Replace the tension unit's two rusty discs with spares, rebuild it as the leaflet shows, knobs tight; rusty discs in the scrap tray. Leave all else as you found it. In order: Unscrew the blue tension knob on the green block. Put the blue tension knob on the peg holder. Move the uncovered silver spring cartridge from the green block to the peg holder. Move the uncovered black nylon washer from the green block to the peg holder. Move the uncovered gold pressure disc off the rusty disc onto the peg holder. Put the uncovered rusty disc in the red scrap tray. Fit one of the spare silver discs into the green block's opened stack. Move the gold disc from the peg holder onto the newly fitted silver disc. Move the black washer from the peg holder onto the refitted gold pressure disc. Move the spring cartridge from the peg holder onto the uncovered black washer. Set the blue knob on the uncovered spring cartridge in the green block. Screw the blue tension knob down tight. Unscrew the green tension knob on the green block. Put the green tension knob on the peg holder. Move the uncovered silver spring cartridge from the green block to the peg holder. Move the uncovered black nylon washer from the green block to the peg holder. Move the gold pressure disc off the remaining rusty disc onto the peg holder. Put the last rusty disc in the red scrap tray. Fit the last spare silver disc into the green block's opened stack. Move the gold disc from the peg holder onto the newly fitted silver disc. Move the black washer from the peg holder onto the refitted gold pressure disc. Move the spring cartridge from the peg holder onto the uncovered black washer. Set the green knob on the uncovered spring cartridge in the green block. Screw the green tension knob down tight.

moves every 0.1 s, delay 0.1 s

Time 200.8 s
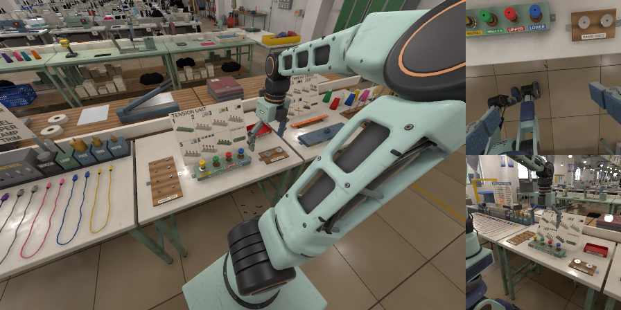C545 R532606372501600500582500557138e553511290

hold
B501498499
B502494496
B504488493
B506481489
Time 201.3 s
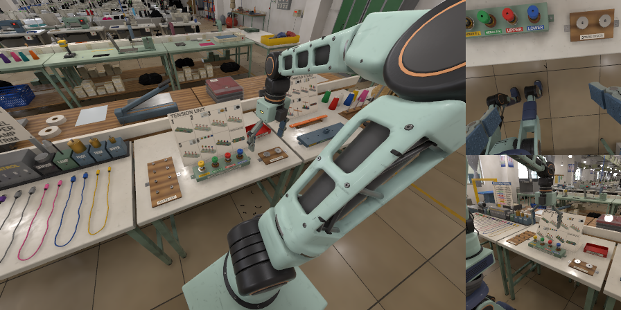C545 R532606372501600500582500557138e553511290

B508476486
B509472484
B511468482
B511466481
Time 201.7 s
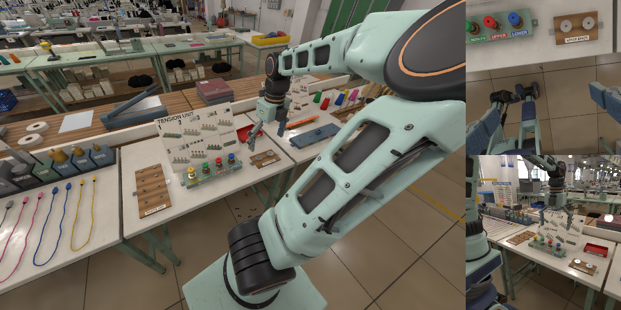C545 R532606372501600500582500557138e553511290

B511465480
B511466480
B511467480
B510469481
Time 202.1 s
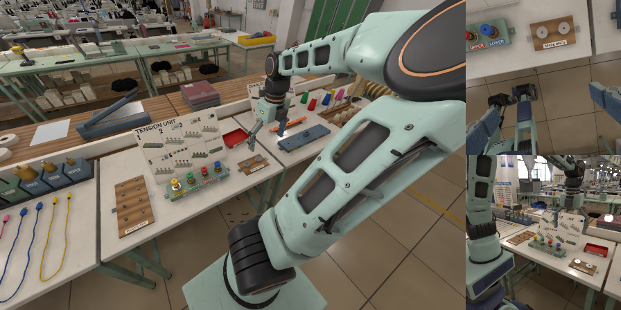C545 R532606372500600500582500557138e553511290

B509472483
B508477487
B506482490
B504488493
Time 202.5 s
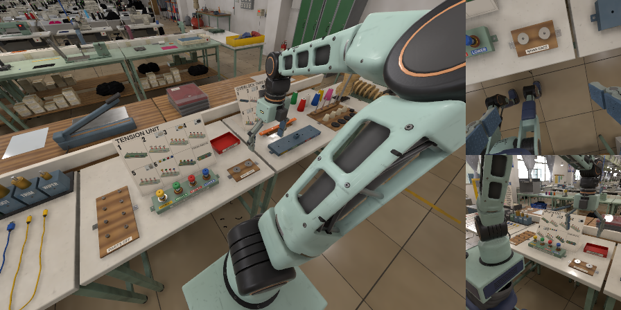C545 R532606372500600500582500557138e552511289

B502494496
hold
hold
hold
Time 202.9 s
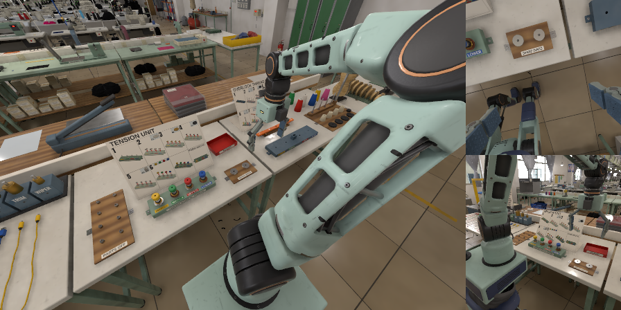C545 R532606372500600500582500557138e553511290

hold
R498501500500502500500
R490505500500509500500
R480511501500519500500
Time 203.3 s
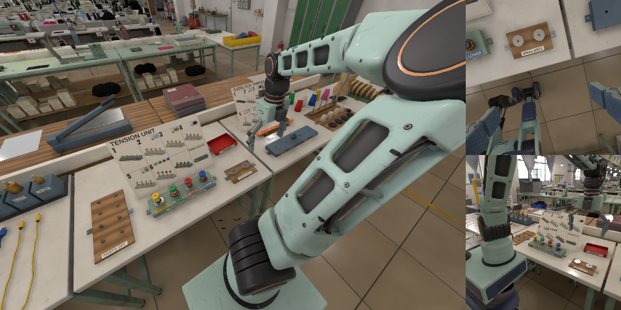C545 R530607372500600500586500552138e551510291

R469518501500531501500
R461522501500540501460
R455525501500544500460
R452526502500544500460
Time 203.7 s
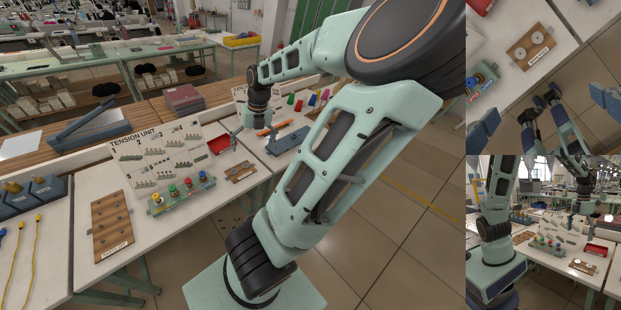C545 R514616372500600499600500498132e541508298

R450527502500545500460
R451527502501545500460
R451527501501544501460
R450527501501544501460
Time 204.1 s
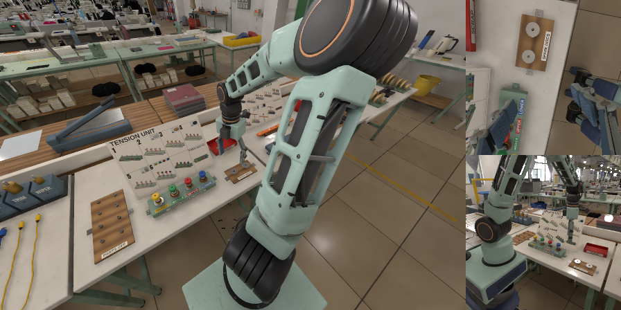C545 R493628373501600499576499435077e531510311

R452526502500543501473
R453526501500543501500e479514530
R455525501501544500500e486519531
R460522501501543500500e490520529
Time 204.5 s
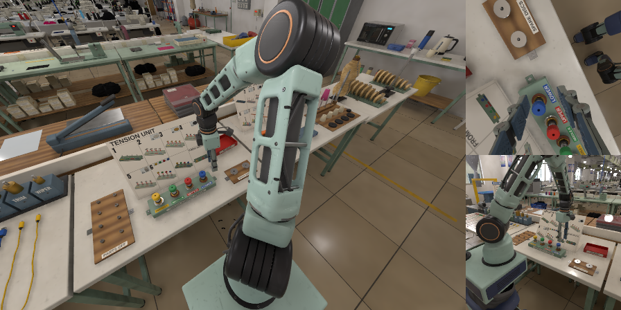C545 R472640373501600499521499402050e522517324

R468517501501536501500e487515521
R477512501501527501500
R489506500500515501500
hold
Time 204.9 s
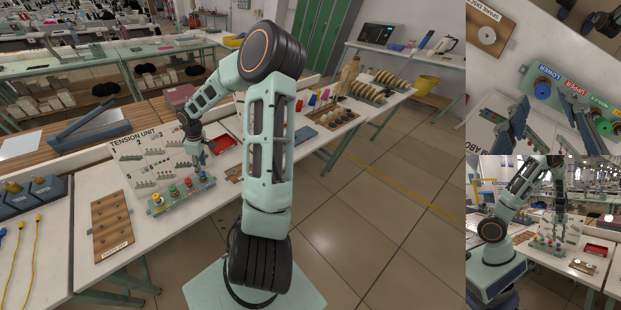C545 R462645374500600500481500402050e517521331

hold
R500500500
hold
hold
R500506500
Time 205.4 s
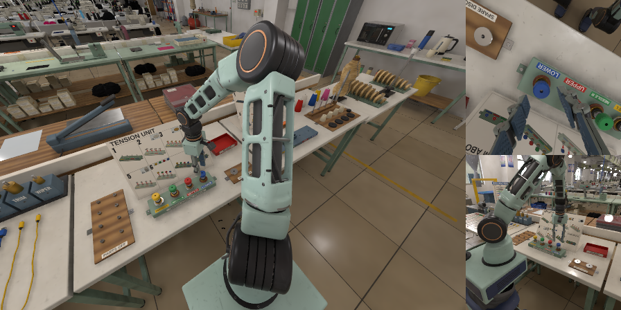C545 R462646374500600499479499402050e516522331

R501512500e502507508
R501516501e505511512
R501518501e503512512
R500516501501500500500e499509508
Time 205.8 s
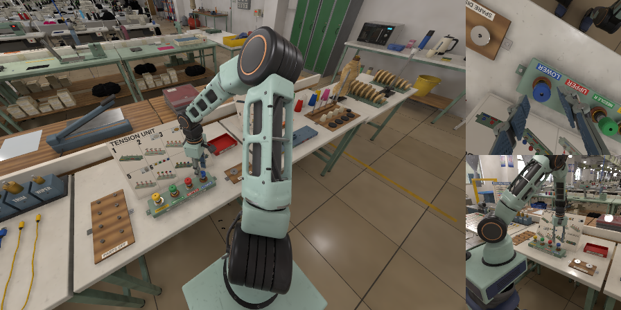C545 R462651374500600499479499402050e517526335

R500511500501500500476
R501505500
hold
hold
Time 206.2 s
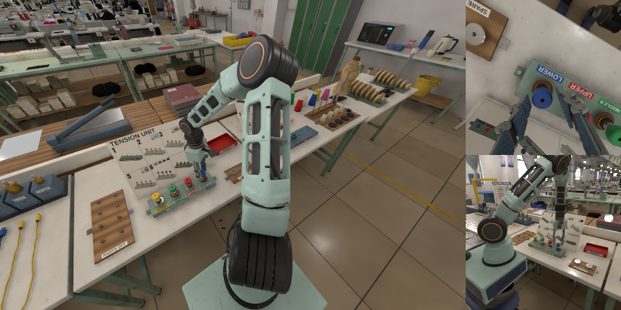C545 R462655374500600500479500402041e517527337

hold
hold
R500500499500495500500
R500500499500475500500
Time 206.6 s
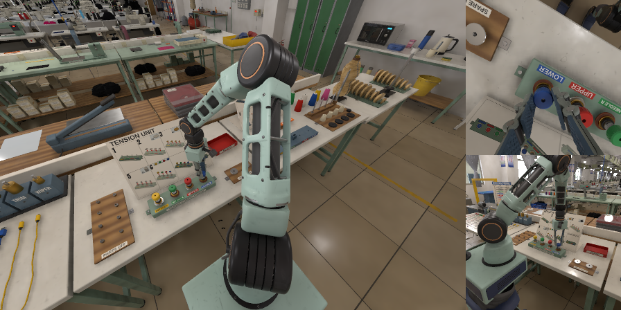C545 R462655374500600500479500402031e517527336

R500500499500453500500
R500500499500443500500e526521515
R500500499500440500500
R500500499499441500500
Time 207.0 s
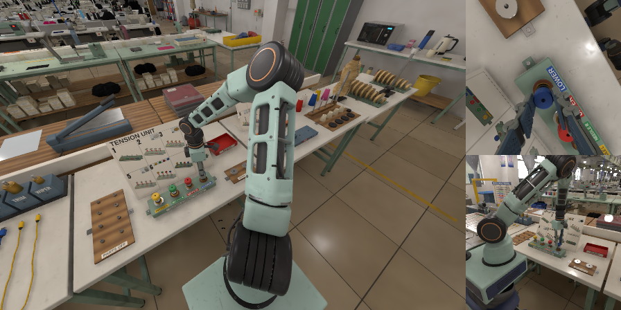C545 R462655374501600501548500412031e526534341

R500500499499441500500
R500500499499442500500
R500500499499442500500
R500500499499441500500
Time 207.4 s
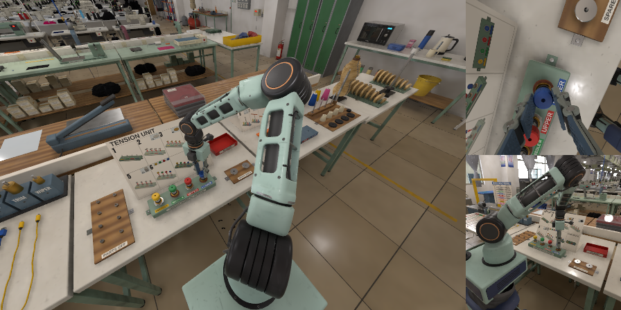C545 R462655374500600501598500483031e533542345

R499500499500442500500e511515506
R499500499500441500500
R499500499499441500500
R499500499499441500500
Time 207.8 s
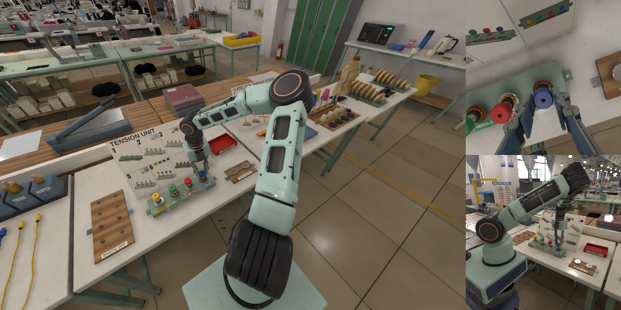C545 R462655374500600501582499557031e537547347

R499500499500442500500
R499500499500442501500
R499500499500441501500
R499500499500441500500
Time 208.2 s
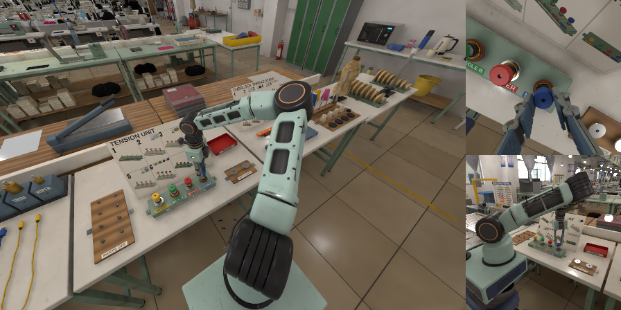C545 R462655374500600500496500600031e542556350

R499500499500441500500
R499500499500442500500e504508502
R499500499499441500500e500499500
R499500498499442500500e499496499
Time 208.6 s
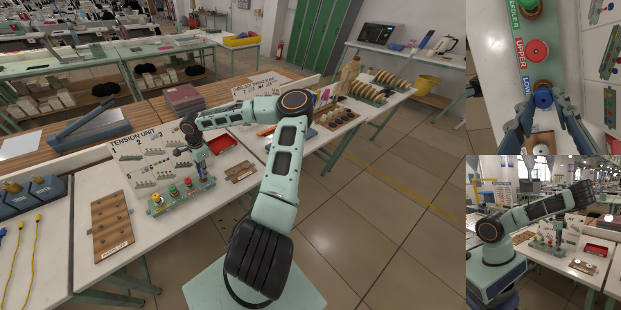C545 R462655374500600501426500567031e543559351

R499500498500442500500
R499500498500441500500e500498499
R500500499499445500500
R500500499499466500500
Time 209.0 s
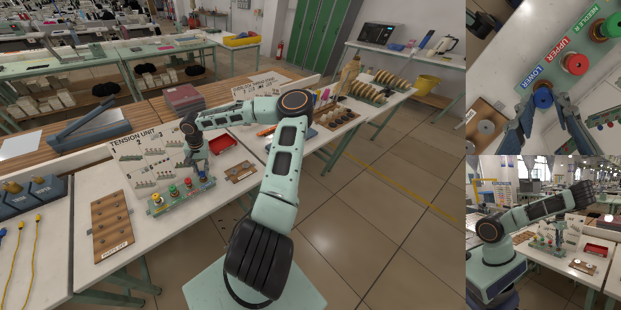C545 R462655374500600501401500485031e542558350

R500500498500492500510
R500500498500523500508
R500500499499547500500
R499500501500557500500
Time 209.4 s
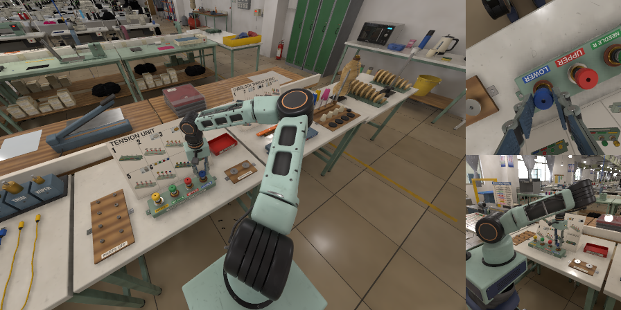C545 R462655374500600500402500480039e542556350

R500500500500558500500
R500500500500558500500
R500500500500560500500
R500499500500560500500
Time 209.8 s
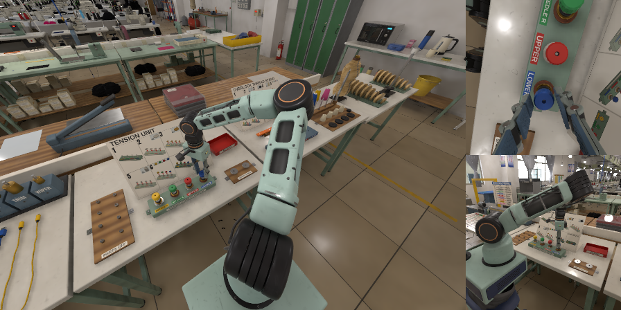C545 R462655374500600500416500554039e539551349

R500499500500559500500
R500500500500558500500
R500500500500558500500
R500500500500558500500e485481492
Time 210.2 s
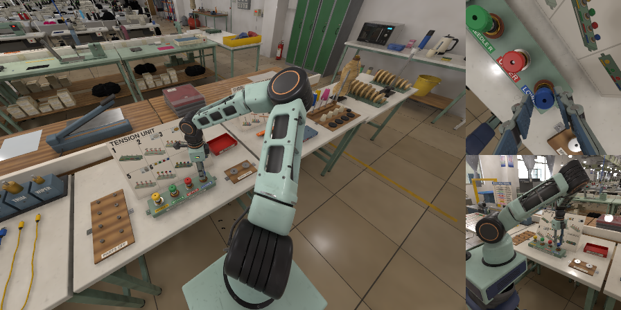C545 R462655374500600500502500600039e533542345

R500500500500559500500
R500499501500559500500
R500499501500558501500
R500500500500559501500e482484490
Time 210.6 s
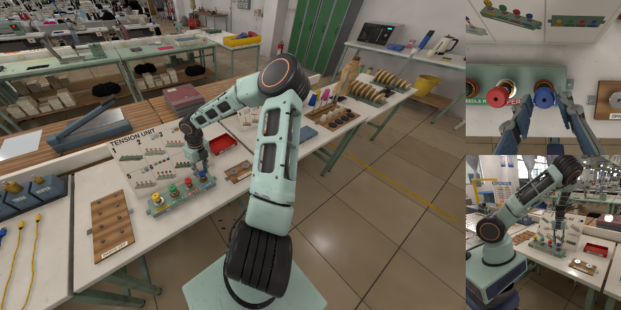C545 R462655374500600500580500560039e526534341

R500500499499558500500e486488493
R500499500500559500500e492494496
R501500501500558500500e497498498
R500500500500559500500e500500500
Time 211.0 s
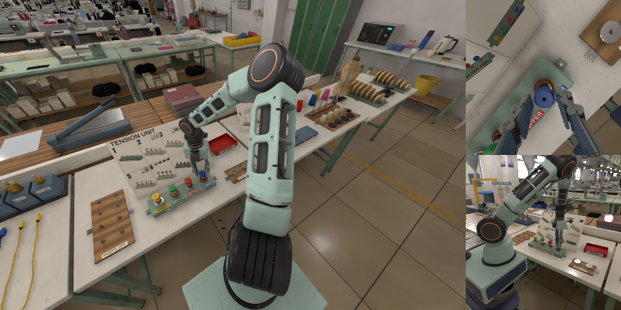C545 R462655374500600500597500476039e522531339

R499500500500559500500e502502501
R500500500500559500500e501500500
R501500500500559500500e497497498
R500500500500559500500
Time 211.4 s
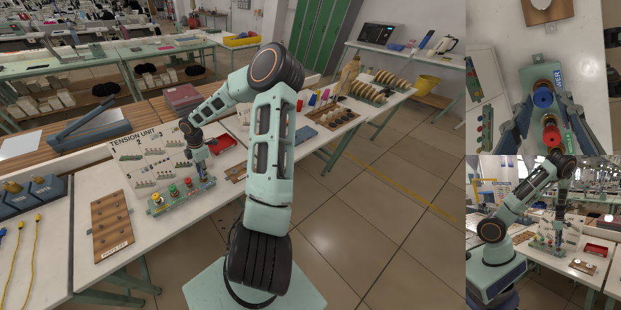C545 R462655374500600500541500409039e521530339

R499500500500554500487
R500500500500534500500
R500500500
hold
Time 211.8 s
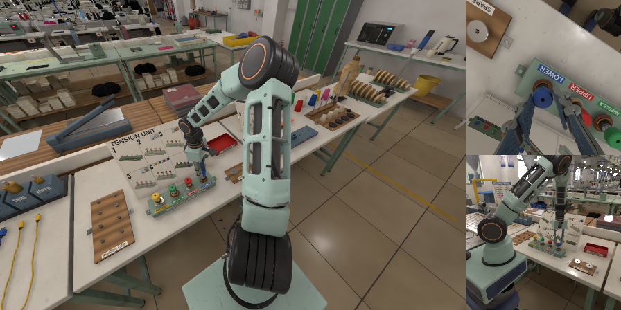C545 R462655374500600500479500402031e517528337

hold
R500500499500500500500
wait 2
R500500499500475500500
R500500499500450500500
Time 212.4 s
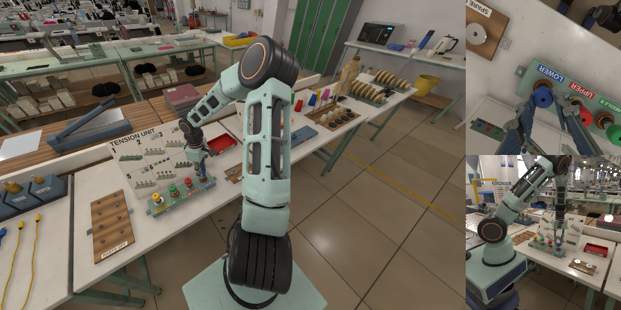C545 R462655374500600500484500401031e519529338

R501500499500442500500
R501500499500441500500
R500500500500440500500
R500500500499441501500
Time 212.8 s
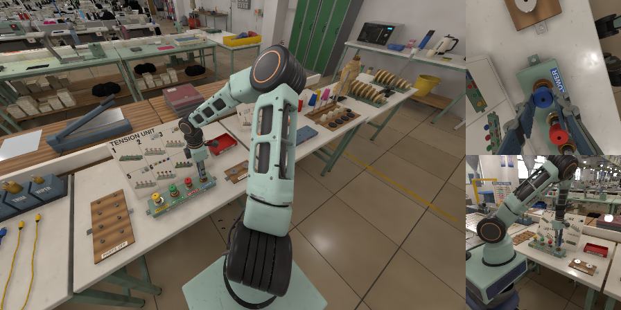C545 R462655374501600501566500425031e527535342

R500500500499441501500
R500500500500441500500
R500500500500442500500
R500500500500441500500
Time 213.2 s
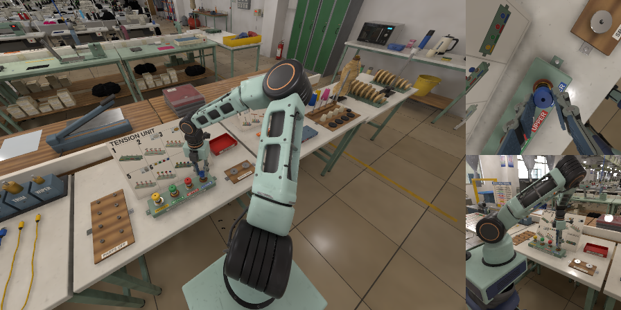C545 R462655374500600500600500504031e534543345

R499500500500441500500
R499500500500442500500
R499500500500440500500
R499500499500441500500
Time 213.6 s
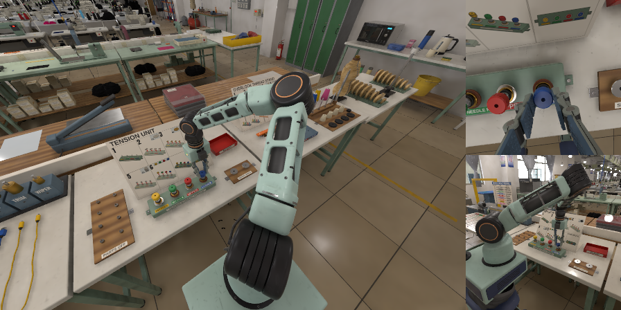C545 R462655374500600500568500574031e538548348

R499500499500442500500
R499500499500441500500
R499500499500440500500
R499500498500441501500
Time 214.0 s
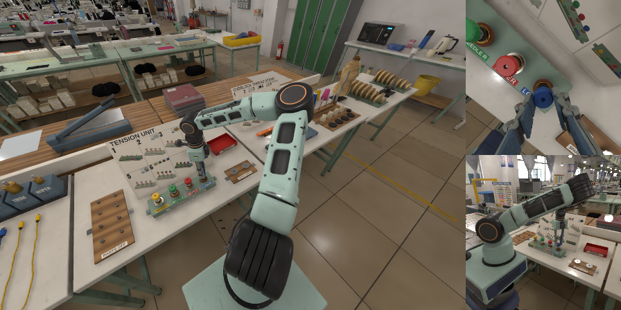C545 R463654374500600500473500596031e542556350

R499500498500442501500e502504501
R499500498500440500500
R499500498500441500500e500500500
R499500498499441500500e498497499
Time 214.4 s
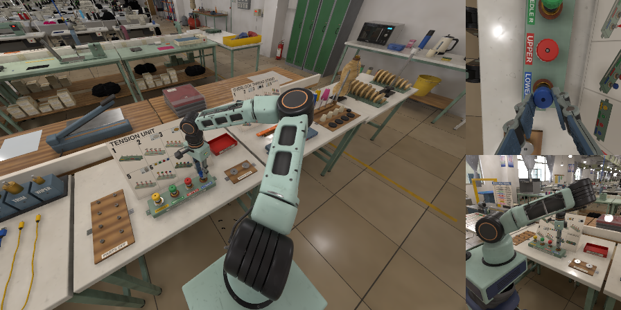C545 R462655375500600501408500539031e543558351

R499500498499441500500
R499500498500446500500e499496499
R500500498500466500500
R500500498500492500510
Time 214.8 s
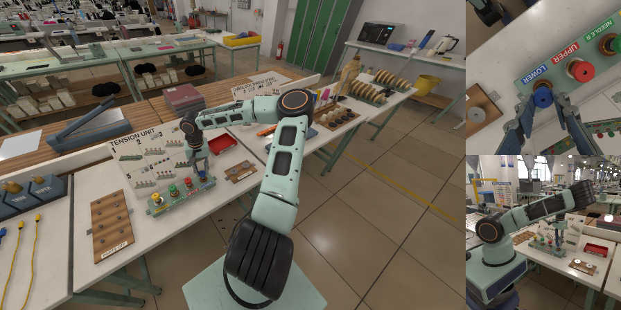C545 R462654375500600501409500460031e542557350

R500500498499523500508
R500500499499547500500
R500500500500557500500
R500500500500559500500
